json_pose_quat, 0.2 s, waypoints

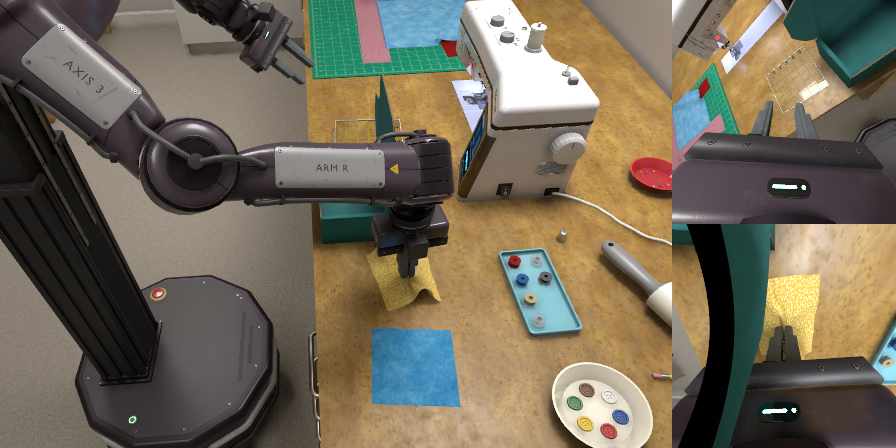R 549 -204 793, 2 0 -100, 99 13 2, 2. L 396 212 936, 71 -1 -71, -51 -71 -50, 30. Base. Camera 412 -746 1484, 3 69 -72, 100 -7 -3
{"right": {"position": [0.549, -0.204, 0.793], "rotation": [0.009, 0.660, 0.751, 0.008], "gripper": 0.002}, "left": {"position": [0.396, 0.212, 0.936], "rotation": [0.143, -0.853, 0.356, -0.354], "gripper": 0.030}, "base": [0.000, 0.000, 0.000]}

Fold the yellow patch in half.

{"right": {"position": [0.546, -0.204, 0.813], "rotation": [0.052, 0.658, 0.750, 0.056], "gripper": 0.005}, "left": {"position": [0.395, 0.212, 0.936], "rotation": [0.144, -0.852, 0.356, -0.355]}}
